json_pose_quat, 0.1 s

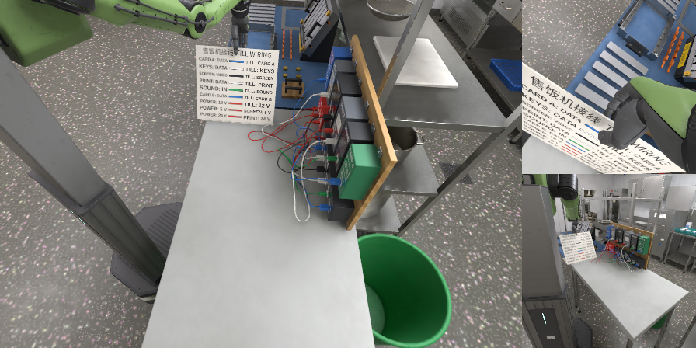R 630 -98 1071, -44 -22 -87, 77 41 -49, 26, tips 15 28 124, 21 67 125, 4 70 125, -12 67 122. Base. Camera -208 -735 1628, 52 31 -79, 54 -84 2
{"arm": {"position": [0.630, -0.098, 1.071], "rotation": [0.137, -0.498, -0.828, 0.216], "gripper": 0.026, "thumb": [0.015, 0.028, 0.124], "index": [0.021, 0.067, 0.125], "middle": [0.004, 0.070, 0.125], "ring": [-0.012, 0.067, 0.122]}, "base": [0.000, 0.000, 0.000]}

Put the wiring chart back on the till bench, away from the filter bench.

{"arm": {"position": [0.628, -0.099, 1.066], "rotation": [0.137, -0.498, -0.828, 0.217], "gripper": 0.020, "thumb": [0.015, 0.030, 0.124], "index": [0.021, 0.064, 0.125], "middle": [0.004, 0.065, 0.125], "ring": [-0.012, 0.064, 0.122]}}
